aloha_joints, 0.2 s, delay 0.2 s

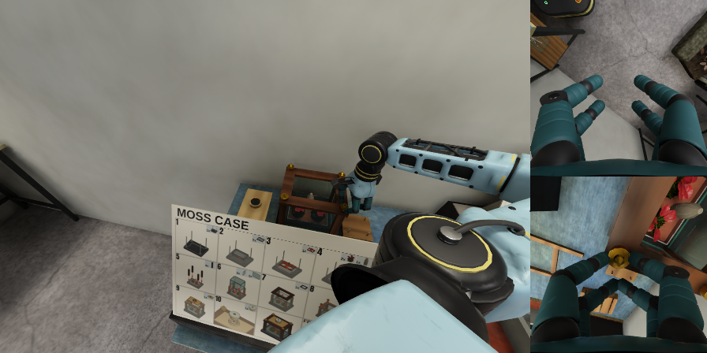R joints 79 122 -95 124 86 -74 31, 246 -501 201, 0 0 -100, 88 -47 0, 18, tips 19 -17 130, 19 18 131, -19 4 127, -19 -6 127. L joints 124 76 -123 103 -82 88 109, 444 393 297, 1 0 -100, 10 100 0, 36, tips 19 26 131, 19 -26 131, -19 -26 131, -19 26 131. Torso joints 794. Base. Head -39 44. Camera 115 -51 698, 56 -45 -70, -62 -78 0
[2.168, 1.320, -2.144, 1.797, -1.434, 1.543, 1.908, 0.32, 0.019, 0.026, 0.131, 0.019, -0.026, 0.131, -0.019, -0.026, 0.131, -0.019, 0.026, 0.131, 1.375, 2.129, -1.659, 2.167, 1.510, -1.299, 0.534, 0.16, 0.019, -0.017, 0.130, 0.019, 0.018, 0.131, -0.019, 0.004, 0.127, -0.019, -0.006, 0.127, 0.794, 0.000, 0.000, 0.000, -0.675, 0.769]

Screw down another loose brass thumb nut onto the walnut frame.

[2.166, 1.320, -2.145, 1.797, -1.435, 1.540, 1.908, 0.32, 0.019, 0.026, 0.131, 0.019, -0.026, 0.131, -0.019, -0.026, 0.131, -0.019, 0.025, 0.131, 1.391, 2.169, -1.679, 2.241, 1.490, -1.302, 1.657, 0.03, 0.019, 0.009, 0.118, 0.019, -0.019, 0.108, -0.019, -0.020, 0.109, -0.019, 0.018, 0.110, 0.795, 0.000, 0.000, 0.000, -0.674, 0.769]
